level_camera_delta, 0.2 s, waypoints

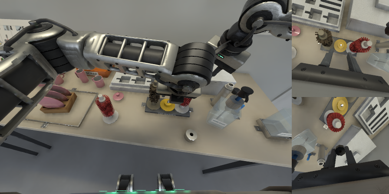R 229 248 328, 1 95 31, -71 -21 67, 29. L 93 287 252, 7 88 47, 99 0 -15, 44. Base. Head -1 50. Camera 434, 0 76 64, 100 0 0

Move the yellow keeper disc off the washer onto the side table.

R500500500500500500486 L506551505515498498500 B500500500
